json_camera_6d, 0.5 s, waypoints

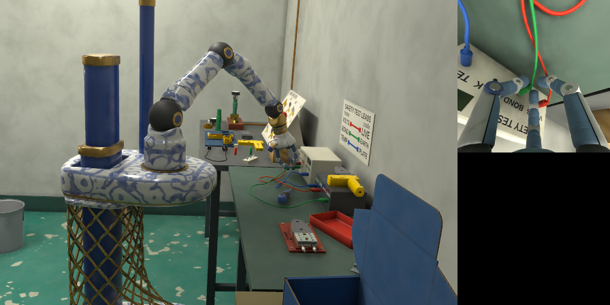R 258 54 1974, 31 91 26, -23 -20 95, 18, tips 0 -18 147, 14 8 147, -15 9 147. Base. Camera 573, 5 -97 -25
{"arm": {"position": [0.258, 0.054, 1.974], "rotation": [-0.924, 0.354, -0.146, -0.227, -0.199, 0.953], "gripper": 0.018, "thumb": [0.000, -0.018, 0.147], "index": [0.014, 0.008, 0.147], "middle": [-0.015, 0.009, 0.147]}, "base": [0.000, 0.000, 0.000]}

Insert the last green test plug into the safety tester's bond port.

{"arm": {"position": [0.258, 0.056, 1.971], "rotation": [-0.919, 0.364, -0.150, -0.232, -0.190, 0.954], "gripper": 0.011, "thumb": [0.000, -0.017, 0.147], "index": [0.005, 0.003, 0.147], "middle": [-0.014, 0.008, 0.147]}, "base": [0.000, 0.000, 0.000]}
